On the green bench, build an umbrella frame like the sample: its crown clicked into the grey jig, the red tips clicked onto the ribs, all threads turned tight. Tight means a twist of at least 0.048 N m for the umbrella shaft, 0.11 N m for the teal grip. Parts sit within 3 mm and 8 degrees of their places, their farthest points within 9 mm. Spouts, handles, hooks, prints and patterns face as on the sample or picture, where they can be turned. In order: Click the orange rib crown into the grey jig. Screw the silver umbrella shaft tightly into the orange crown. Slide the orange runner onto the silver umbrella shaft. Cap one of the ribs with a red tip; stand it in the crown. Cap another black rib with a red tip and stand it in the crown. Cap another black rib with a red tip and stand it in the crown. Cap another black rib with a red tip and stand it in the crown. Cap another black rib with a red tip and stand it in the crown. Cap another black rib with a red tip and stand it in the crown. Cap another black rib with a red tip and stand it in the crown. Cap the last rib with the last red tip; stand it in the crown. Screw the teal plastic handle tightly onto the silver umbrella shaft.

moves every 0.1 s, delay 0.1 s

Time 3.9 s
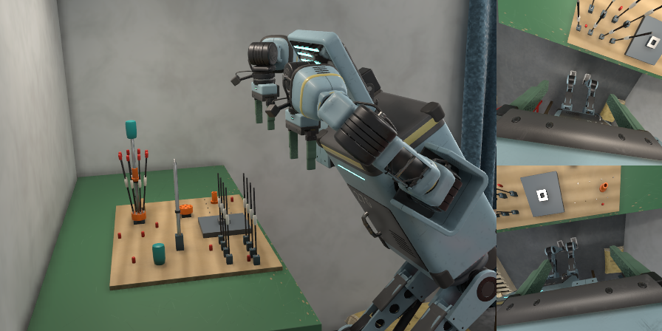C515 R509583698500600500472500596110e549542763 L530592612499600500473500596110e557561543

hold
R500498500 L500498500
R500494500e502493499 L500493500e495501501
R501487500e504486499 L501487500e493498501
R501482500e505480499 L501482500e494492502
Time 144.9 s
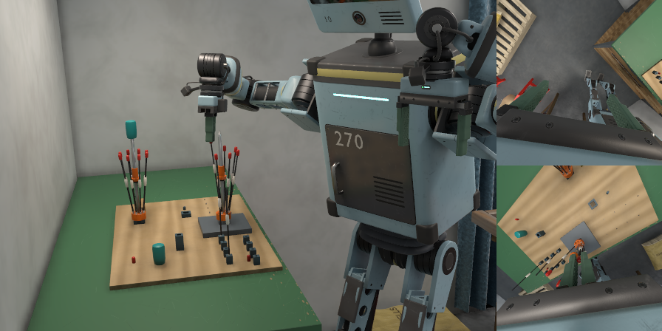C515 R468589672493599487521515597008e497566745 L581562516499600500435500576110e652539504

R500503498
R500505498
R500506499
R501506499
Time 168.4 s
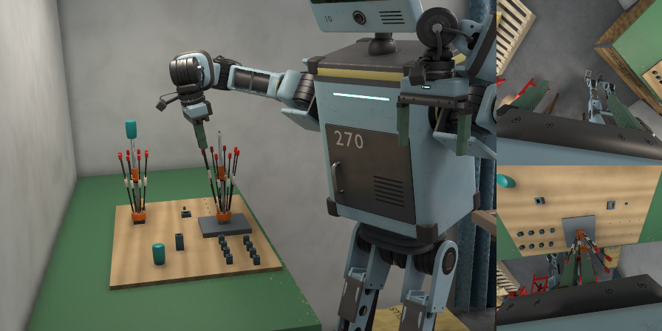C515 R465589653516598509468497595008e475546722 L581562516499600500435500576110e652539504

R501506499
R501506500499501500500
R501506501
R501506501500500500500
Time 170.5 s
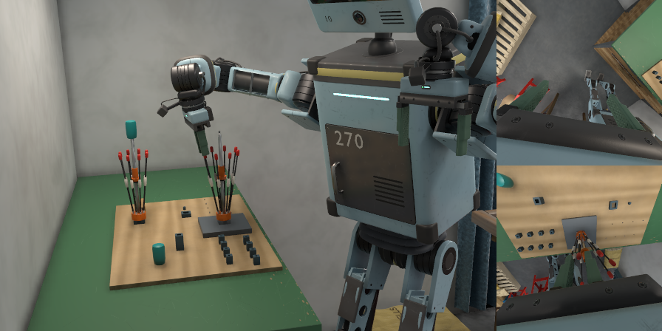C515 R464591653516598508468497595021e474546722 L581562516499600500435500576110e652539504

R487499483499495501500
R483506475498494501500
R479512467497491501500
R474519459496487502500e485491464
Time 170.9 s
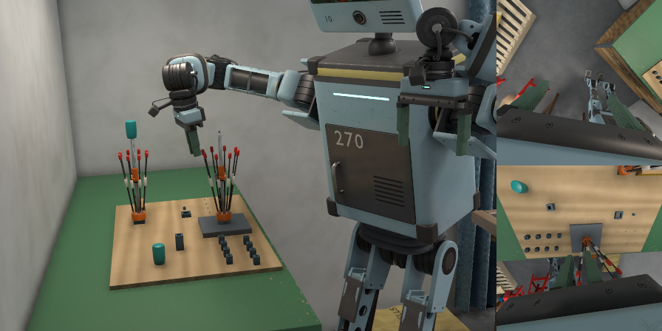C515 R457593642514599507459499591021e470543712 L581562516499600499435500576110e652539504

R473527454496484503500e485493459
R476533453495482504500
R479538454495482504500
R480541456495482504500
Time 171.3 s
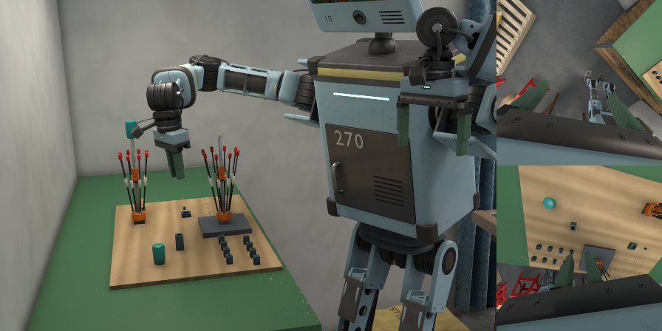C515 R446607622508600504437502578021e463543694 L581562516499600499435500576110e652539504

R482542457496482504500
R483543459496484504500e494515458
R485541463497487504500
R488534471498491503500
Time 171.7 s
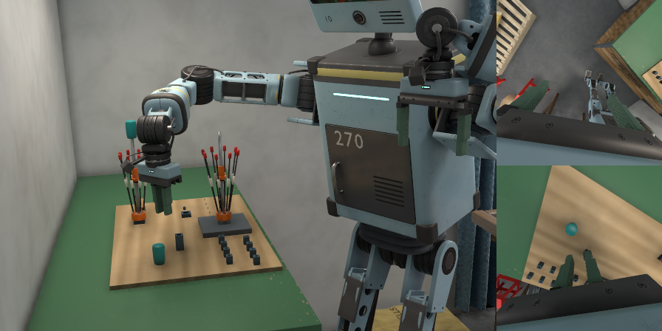C515 R439625605502600500421501561021e461550675 L581562516499600500435500576110e652539504

R492527481498494502500
R496521491
R499514498
R500506500
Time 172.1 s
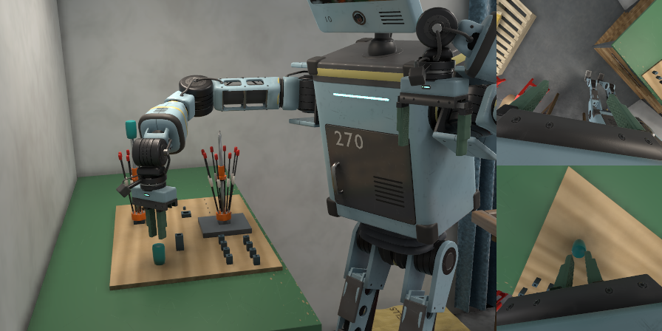C515 R437634600500600499418501557021e461555669 L581562516499600499435500576110e652539504

hold
hold
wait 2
R500500500500500500533
hold
